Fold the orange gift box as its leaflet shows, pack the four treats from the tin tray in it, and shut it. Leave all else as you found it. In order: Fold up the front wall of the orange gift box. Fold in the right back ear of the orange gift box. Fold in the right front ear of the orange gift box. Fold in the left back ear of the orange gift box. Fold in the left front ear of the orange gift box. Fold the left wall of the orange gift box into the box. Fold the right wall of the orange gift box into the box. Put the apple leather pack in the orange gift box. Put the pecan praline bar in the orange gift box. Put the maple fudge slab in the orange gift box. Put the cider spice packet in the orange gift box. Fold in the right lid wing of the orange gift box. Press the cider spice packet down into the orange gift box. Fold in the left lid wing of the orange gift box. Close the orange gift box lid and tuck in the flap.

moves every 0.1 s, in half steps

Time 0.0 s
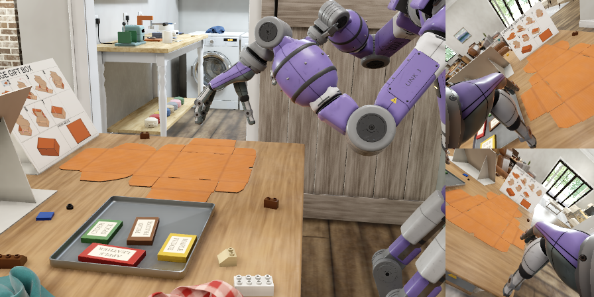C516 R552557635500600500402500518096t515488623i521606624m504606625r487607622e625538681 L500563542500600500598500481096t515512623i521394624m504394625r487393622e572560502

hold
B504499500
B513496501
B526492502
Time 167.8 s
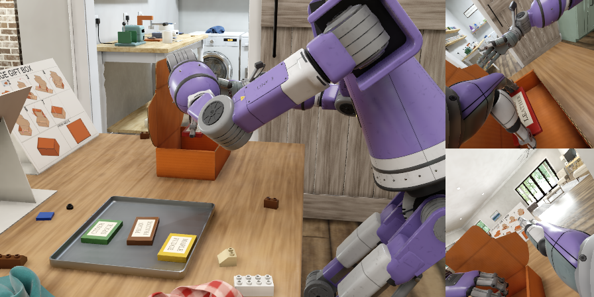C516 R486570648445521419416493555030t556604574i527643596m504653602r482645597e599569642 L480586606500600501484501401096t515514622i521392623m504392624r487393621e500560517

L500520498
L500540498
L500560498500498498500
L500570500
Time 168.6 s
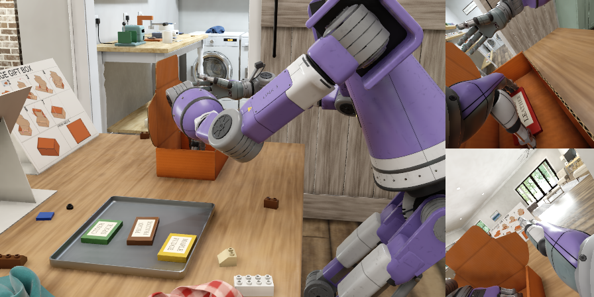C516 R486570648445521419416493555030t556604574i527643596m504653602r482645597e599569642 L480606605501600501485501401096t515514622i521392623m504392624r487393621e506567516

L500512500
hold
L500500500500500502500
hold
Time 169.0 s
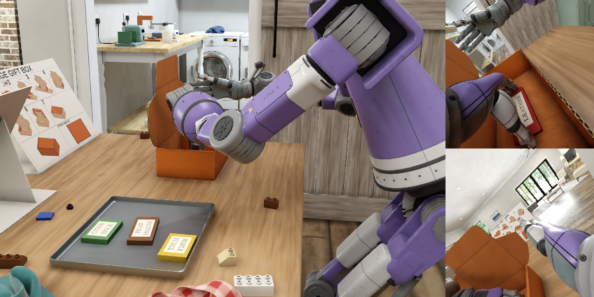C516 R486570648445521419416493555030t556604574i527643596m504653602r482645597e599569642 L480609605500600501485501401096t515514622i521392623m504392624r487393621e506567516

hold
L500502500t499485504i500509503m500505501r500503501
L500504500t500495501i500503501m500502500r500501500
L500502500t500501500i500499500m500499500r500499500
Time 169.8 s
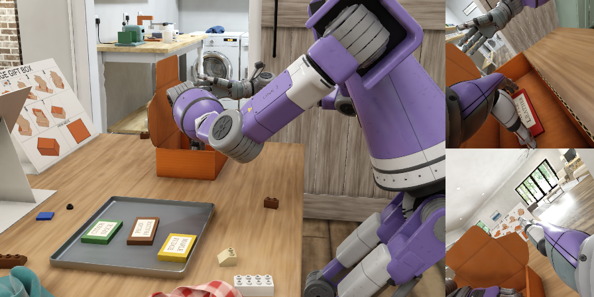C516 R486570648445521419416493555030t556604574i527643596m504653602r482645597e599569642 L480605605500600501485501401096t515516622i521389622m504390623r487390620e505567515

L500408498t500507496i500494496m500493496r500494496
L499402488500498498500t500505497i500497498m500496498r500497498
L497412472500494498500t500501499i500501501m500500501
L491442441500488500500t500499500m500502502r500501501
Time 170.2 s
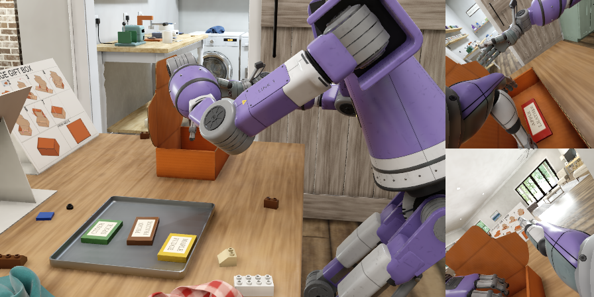C516 R486570648445520419416493555030t556604574i527643596m504653602r482645597e599569642 L480585602500600502487502401096t515521619i521385619m504384620r487385616e500562514

L488478413500484500500
L487498397500480498500t500499500
L487504397500480498500
L487506399498480500500
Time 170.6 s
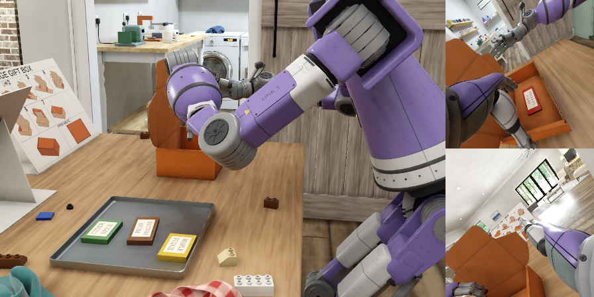C516 R486570648445521419416493555030t556604574i527643596m504653602r482645597e599569642 L477582583500600502501502400096t515520619i521386620m504386621r487386617e501566496

L486506395498480500500
L484504395500476498500
L485504399500472498500
L483506397498466500500
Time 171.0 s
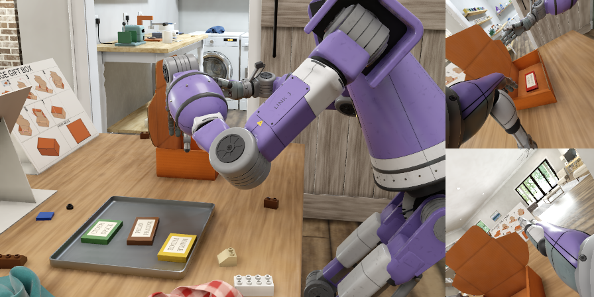C516 R486570648445521419416493555030t556604574i527643596m504653602r482645597e599569642 L474583563500600502516502401096t515520619i521386620m504386621r487386617e507568477

L481506398498458500500
L479506400500448500500
L479508400500442500500
L479508398500438500500
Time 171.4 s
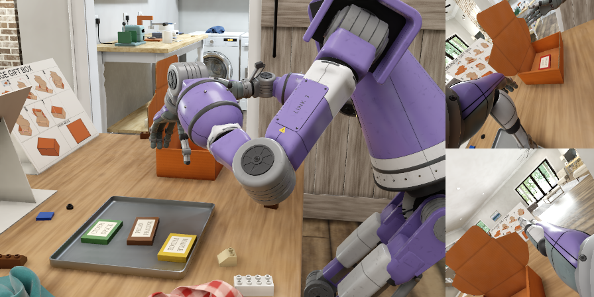C516 R486570648445521419416493555030t556604574i527643596m504653602r482645597e599569642 L469585539499600502553502415096t515520619i521386620m504386621r487386617e517568459

L477506400500438500500
L477506400498436500500
L477508400498438500500
L477508400500438500500
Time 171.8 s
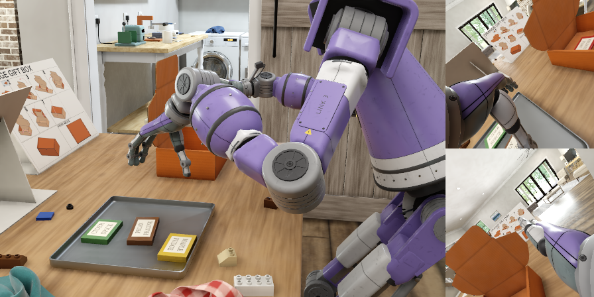C516 R486570648445521419416493555030t556604574i527643596m504653602r482645597e599569642 L464586517498600501585503448096t515520619i521386620m504386621r487386617e528566448

L475508400500438500500
L475510400498438500500
L478514408498444500500
L487528441498462500500
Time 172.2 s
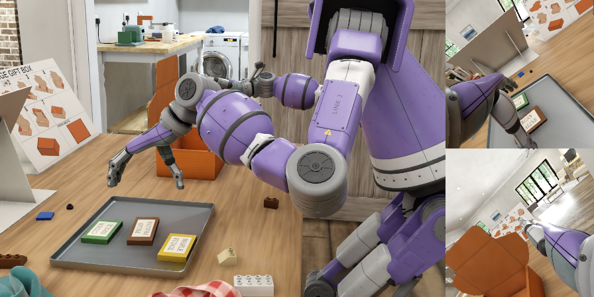C516 R486570648445521419416493555030t556604574i527643596m504653602r482645597e599569642 L460587498497600501599503485096t515520619i521386620m504386621r487386617e536566443

L495540472498482500500
L499534492
L500520498500498500500
L500508500
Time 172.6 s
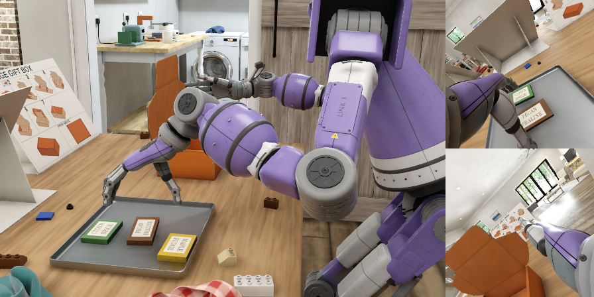C516 R486570648445521419416493555030t556604574i527643596m504653602r482645597e599569642 L458594492497600500600503499096t515520619i521386620m504386621r487386617e539567444

hold
hold
hold
L500504502t500495503i500507504m500506503r500505503
L498508502t500489505i500512505m500512504r500511504
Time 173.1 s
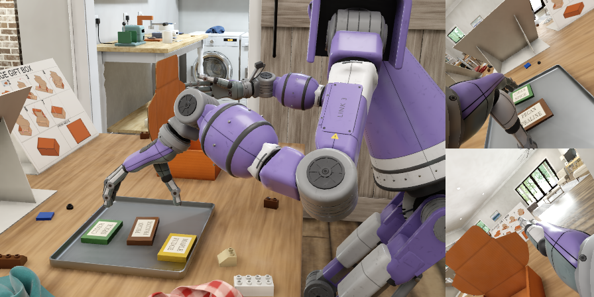C516 R486570648445521419416493555030t556604574i527643596m504653602r482645597e599569642 L458595492497600500600503499096t515519619i521387621m504387622r487387618e539568444

L498512500t500488505i500514504m500513503r500512504
L500512500t500490503i500512502m500511501r500510502
L502510500t500493501i500508500m500510500r500510500
L500510500t500495500i500510500m500513500r500512500
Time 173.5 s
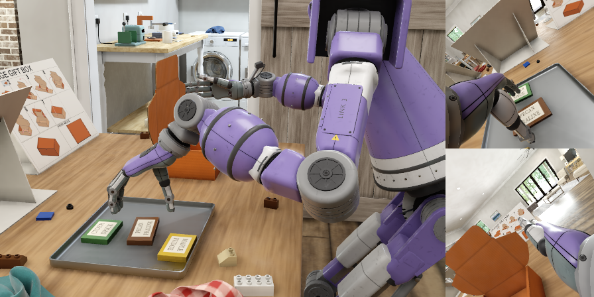C516 R486570648445521419416493555030t556604574i527643596m504653602r482645597e599569642 L458597492497600500600503499087t515505624i521404625m504403625r487401622e540568444

L500510500i500506500m500507500r500512500
L500510500500502498500t500494500i500507500m500506500r500505500
L500510500t500494500m500503500r500503500
L498512500t500494500
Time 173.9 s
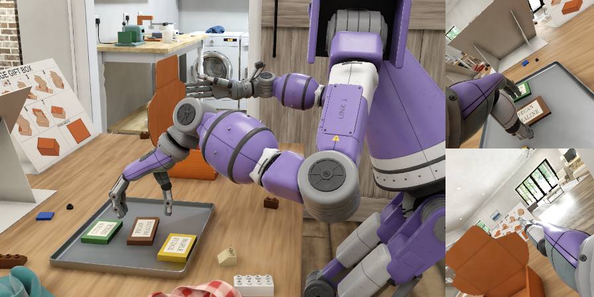C516 R486570648445521419416493555030t556604574i527643596m504653602r482645597e599569642 L458599492498600500600502498071t515499624i521413625m504412625r487412622e540569444

L500518500t500494500
L500522500i500502500m500501500r500501500
L500528500t500491500i500505500m500503500
L500534500t500499500i500499500m500501500
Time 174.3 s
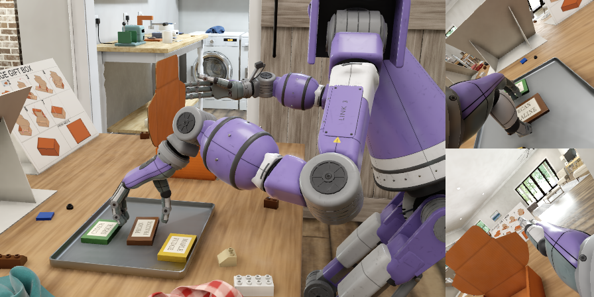C516 R486570648445521419416493555030t556604574i527643596m504653602r482645597e599569642 L458604492498600500600502498062t515492624i521416625m504414625r487413622e542570445

L500530502
L500520500m500499500
L500510500t500501500
hold
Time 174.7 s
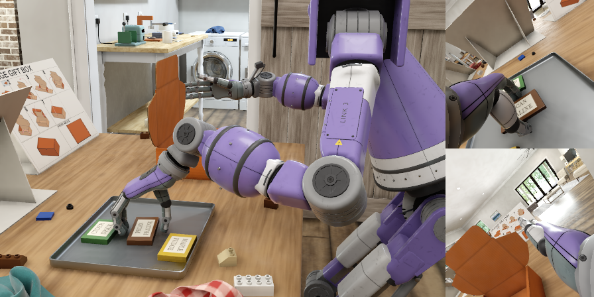C516 R486570648445521419416493555030t556604574i527643596m504653602r482645597e599569642 L458608493498600500600502498064t515493624i521413625m504414625r487413622e543571446

hold
Lt500494500i500507500m500505500r500506500
Lt500488500i500512500m500511500r500511500
Lt500487500i500513500m500512500r500512500
Lt500488500i500505500m500505500r500505500
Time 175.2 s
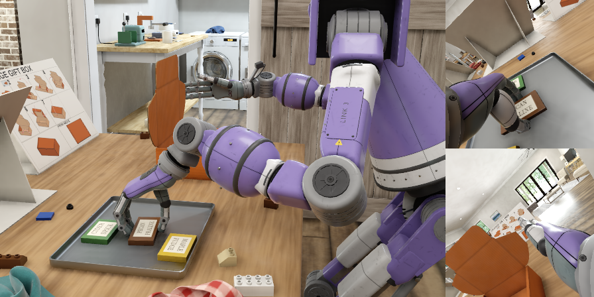C516 R486570648445521419416493555030t556604574i527643596m504653602r482645597e599569642 L458608493498600500600502498047t515487624i521425625m504424625r487424622e543571446

Lt500501500i500499500m500499500r500505500
Lt501493500i500503500m500501500r500501500
Lt501485498i499508499m500504499r500502500
Lt502479497i499511499m500506499r500503499
L500492500i500510498r500504499
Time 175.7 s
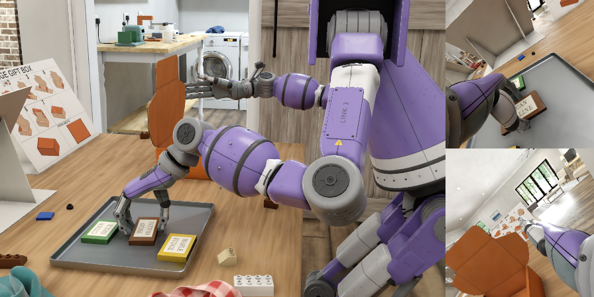C516 R486570648445521419416493555030t556604574i527643596m504653602r482645597e599569642 L458608493498600500600502498046t515486624i521425625m504425625r487425622e543571446

L498472500t501478496i500512498m500507499
L498442500
L500414502498502502500
L504408520498512500500
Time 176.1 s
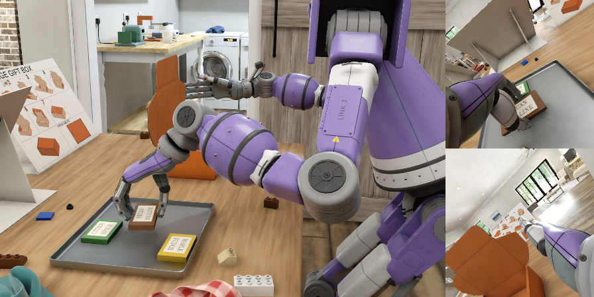C516 R486570648445521419416493555030t556604574i527643596m504653602r482645597e599569642 L458597493497600500600503497045t516485624i521425625m504425625r487425621e540569444

L511422549500530500500
L519450576500546498500
L522474592500556498500
L523490598502562500500
